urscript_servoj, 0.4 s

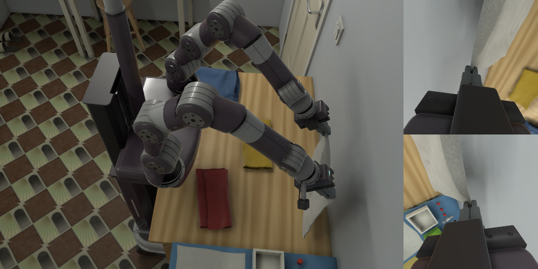R joints 8 -1 37 90 23 15 -118, 562 -244 1208, 65 1 -76, 76 0 65, 6. L joints -30 28 -3 102 -50 25 -19, 564 -22 1208, 65 0 -76, -76 1 -65, 4. Torso joints 822. Base. Camera 262 -721 2140, -8 56 -83, 99 14 -1
servoj([0.1394, -0.0122, 0.6438, 1.5703, 0.3997, 0.2535, -2.0663]) # right
rq_move(239) # right
servoj([-0.5182, 0.4922, -0.0485, 1.7716, -0.8806, 0.4322, -0.3314]) # left
rq_move(243) # left
set_torso([0.822])
set_base([0.000, 0.000, 0.0000])

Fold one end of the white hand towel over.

servoj([0.1500, -0.0139, 0.6553, 1.5581, 0.4288, 0.2627, -2.0986]) # right
rq_move(235) # right
servoj([-0.5254, 0.4972, -0.0491, 1.7650, -0.8850, 0.4387, -0.3269]) # left
rq_move(255) # left
set_base([0.000, -0.002, -0.0001])
